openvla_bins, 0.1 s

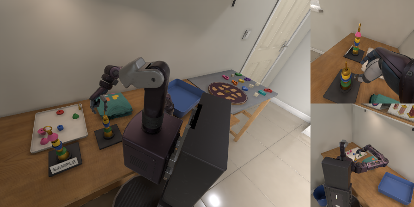R -273 35 683, 11 96 26, -89 21 -40, 21, tips 12 16 104, 13 63 106, 6 37 62, -8 34 56, -18 33 50. Base. Camera 656, 10 -77 -63

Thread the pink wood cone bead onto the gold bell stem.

114 126 124 126 137 137 69 128 128 128 128 128 128 128 128 128 128 128 128 128 128 128 128 128 128
